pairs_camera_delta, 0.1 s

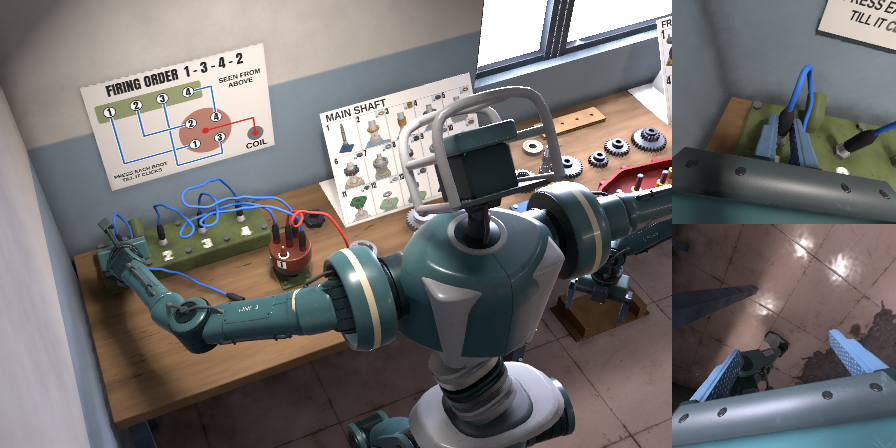R 621 206 1915, 4 71 70, 92 25 -30, 110. L -516 47 1906, -33 -20 92, 92 -28 27, 16. Base. Camera 2211, -3 -71 -70

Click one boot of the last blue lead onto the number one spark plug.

R: position x=+0 y=+0 z=+0 | L: position x=+2 y=+9 z=+8 rotation rx=-0.2 ry=+0.4 rz=-0.3 grip=-16 | base forward=+0 left=+0 turn_left=+0.0
